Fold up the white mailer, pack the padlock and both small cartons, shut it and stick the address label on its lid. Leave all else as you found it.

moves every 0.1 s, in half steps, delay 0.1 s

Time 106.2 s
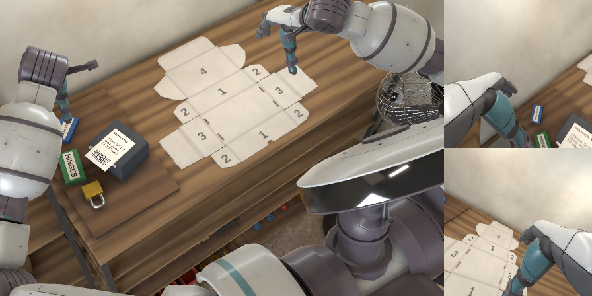C557 R550756486501600500449501586119t521486652i530630654m506630655e671740446 L414763448501600500551500414119t521513652i530370654m506370654e412747317

L505498507 B499501502
L513498520500502500500 B498503505
L519498529500504500500 B497505508
L526498538500504500500 B495507510
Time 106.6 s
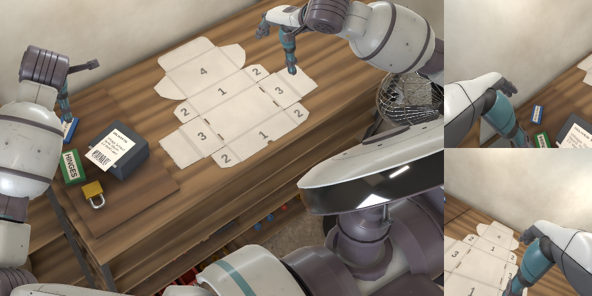C557 R550756486501600500449501586119t521486652i530630654m506630655e670740446 L414763448500600500551500414119t521513652i530370654m506370654e412747317

L533500546500506500500 B494509513
L541498555500506500500 B493510515
L544498562502506501500 B492511518
L550498568502508501500 B491512519
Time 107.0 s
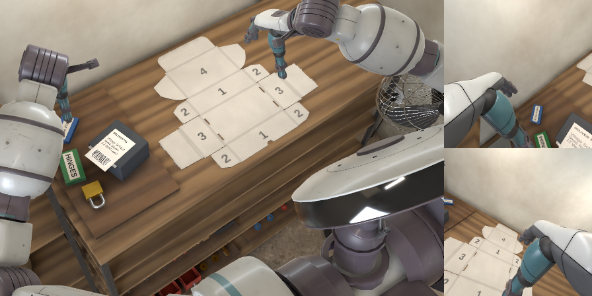C557 R541756481501600500445501584119t521486652i530630654m506630655e664740445 L414763448501600499551499414119t521513652i530370654m506370654e413748318

L554500571502508501500 B491513520
L556496574500510500500e524494571 B491513521
L555498575500508500500e525490571 B490514522
L554500576500508500500 B490514521
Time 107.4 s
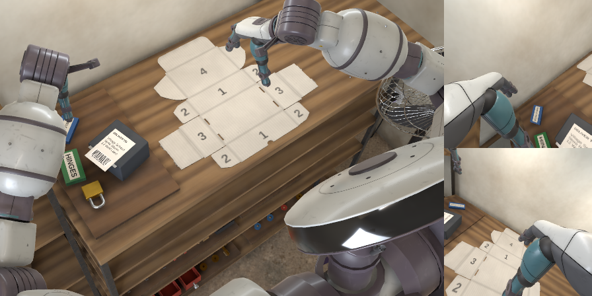C557 R530756473501600500441501581119t521486652i530630654m506630655e654740445 L414763448501600500551499414119t521513652i530370654m506370654e415748318

L552498574502508501500 B490513520
L550500569502508501500 B491512520
L548500564502508501500 B492511519
L544498560502508501500 B493511517
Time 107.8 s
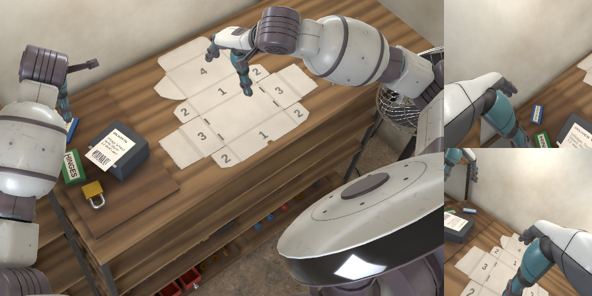C557 R518756464501600500436501577119t521486652i530630654m506630655e643740443 L414763448500600500551499414119t521513652i530370654m506370654e418746317

L537500551500506500500 B494509514
L531500543500504500500 B495508512
L523498532 B496506509
L517498523502502501500e505492516 B497504506
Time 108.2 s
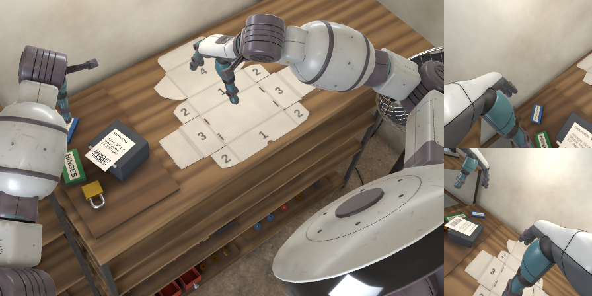C557 R510756458501600500433501574119t521486652i530630654m506630655e636740442 L414763448501600499551499414119t521513652i530370654m506370654e421745317

L509500512 B498502503
hold
hold
hold
